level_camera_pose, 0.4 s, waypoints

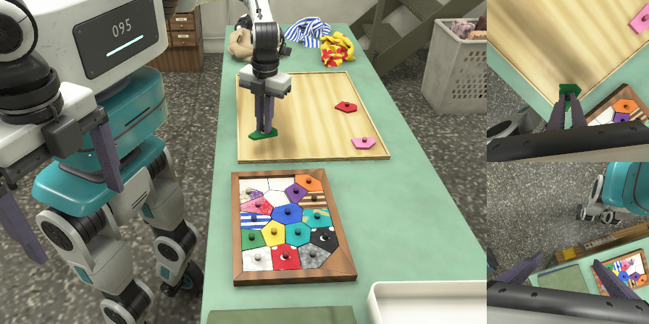R -229 376 347, 0 100 0, 46 0 89, 128. L 47 598 875, 0 100 0, 84 0 -54, 13. Base. Camera 687, -1 64 77, 100 2 0
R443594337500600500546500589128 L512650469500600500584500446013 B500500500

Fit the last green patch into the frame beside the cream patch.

L507651439500600500538500407000
